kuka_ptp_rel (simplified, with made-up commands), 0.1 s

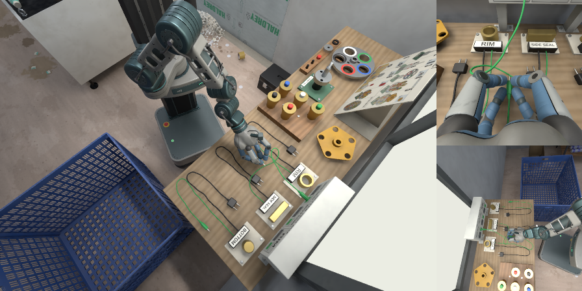R joints 40 -84 35 122 18 -21 157, 617 173 52, 69 27 -67, -19 -83 -52, 19, tips 0 -18 156, 17 0 155, 0 20 157, -20 0 157. Torso joints 567. Base. Camera 798 -79 834, -36 14 -92, 41 91 -2

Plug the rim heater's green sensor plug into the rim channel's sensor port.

PTP_REL {A1 -0.06, A2 0.09, A3 -0.15, A4 -0.09, A5 -0.05, A6 0.23, A7 -0.10}
GRIP(4.4)
SET_thumb({thumb_x 0.0, thumb_y 0.9, thumb_z -1.0})
SET_index({index_x -1.4, index_y 0.0, index_z -0.2})
SET_middle({middle_x 0.0, middle_y -1.4, middle_z -0.5})
